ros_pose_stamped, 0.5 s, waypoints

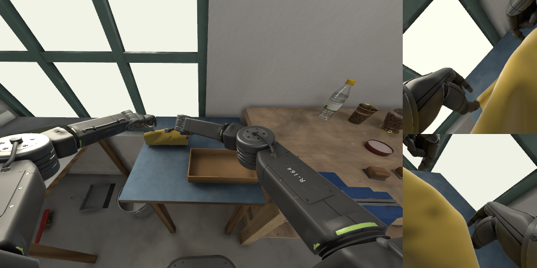R 699 68 46, 22 -2 -97, 97 5 22, 12, tips 13 22 104, 12 57 105, 5 36 62, -8 34 55, -18 33 49. L 717 240 53, 22 -2 -97, -95 22 -22, 12, tips 13 -22 104, 13 -57 105, 5 -37 63, -9 -34 55, -18 -34 48. Base. Camera 138 -2 542, 73 -3 -69, -4 -100 0
right_pose: {position: {x: 0.6991, y: 0.0679, z: 0.0463}, orientation: {x: 0.685, y: 0.720, z: 0.071, w: 0.087}}
right_gripper: {position: 0.0124}
right_thumb: {thumb_x: 0.0126, thumb_y: 0.0217, thumb_z: 0.1043}
right_index: {index_x: 0.0125, index_y: 0.0570, index_z: 0.1052}
right_middle: {middle_x: 0.0054, middle_y: 0.0364, middle_z: 0.0621}
right_ring: {ring_x: -0.0081, ring_y: 0.0339, ring_z: 0.0546}
right_little: {little_x: -0.0183, little_y: 0.0333, little_z: 0.0488}
left_pose: {position: {x: 0.7167, y: 0.2398, z: 0.0535}, orientation: {x: -0.618, y: 0.778, z: -0.080, w: 0.081}}
left_gripper: {position: 0.0122}
left_thumb: {thumb_x: 0.0126, thumb_y: -0.0220, thumb_z: 0.1044}
left_index: {index_x: 0.0126, index_y: -0.0568, index_z: 0.1049}
left_middle: {middle_x: 0.0054, middle_y: -0.0368, middle_z: 0.0627}
left_ring: {ring_x: -0.0087, ring_y: -0.0342, ring_z: 0.0552}
left_little: {little_x: -0.0181, little_y: -0.0336, little_z: 0.0483}
base: {forward: 0.0000, left: 0.0000, turn_left: 0.000}

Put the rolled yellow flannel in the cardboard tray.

right_pose: {position: {x: 0.7008, y: 0.0680, z: 0.0847}, orientation: {x: 0.685, y: 0.720, z: 0.071, w: 0.087}}
right_thumb: {thumb_x: 0.0126, thumb_y: 0.0219, thumb_z: 0.1044}
right_index: {index_x: 0.0123, index_y: 0.0566, index_z: 0.1052}
right_middle: {middle_x: 0.0053, middle_y: 0.0369, middle_z: 0.0619}
right_ring: {ring_x: -0.0081, ring_y: 0.0339, ring_z: 0.0558}
right_little: {little_x: -0.0173, little_y: 0.0323, little_z: 0.0498}
left_pose: {position: {x: 0.7068, y: 0.2973, z: 0.1050}, orientation: {x: -0.618, y: 0.778, z: -0.080, w: 0.081}}
left_gripper: {position: 0.0119}
left_thumb: {thumb_x: 0.0125, thumb_y: -0.0213, thumb_z: 0.1046}
left_index: {index_x: 0.0125, index_y: -0.0574, index_z: 0.1049}
left_middle: {middle_x: 0.0055, middle_y: -0.0367, middle_z: 0.0619}
left_little: {little_x: -0.0177, little_y: -0.0337, little_z: 0.0484}
base: {forward: 0.0001, left: 0.0000, turn_left: 0.000}
